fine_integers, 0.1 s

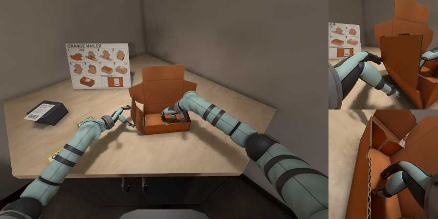R 553 -24 15, 0 0 -100, 48 88 0, 42, tips 13 13 105, 18 68 106, 3 67 105. L 543 159 63, 23 -77 -59, -96 -7 -29, 81, tips 13 11 103, 17 -90 104, 4 -90 105. Base. Head 0 41. Camera 102 1 542, 72 0 -70, 0 -100 0
55294,-2380,1506,7705,30435,53,4185,1254,1319,10460,1769,6783,10553,310,6746,10533,54266,15882,6289,16970,-18279,11336,8060,1298,1076,10282,1701,-9033,10371,369,-8984,10510,0,0,0,-4,7171

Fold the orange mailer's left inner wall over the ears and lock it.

55316,-2572,507,7725,30465,-38,4044,1349,1544,10502,1738,6736,10562,247,6878,10636,54289,14493,7668,16122,-19897,12346,8060,1308,1124,10322,1801,-8810,10441,357,-9012,10535,1,-3,0,-10,7169
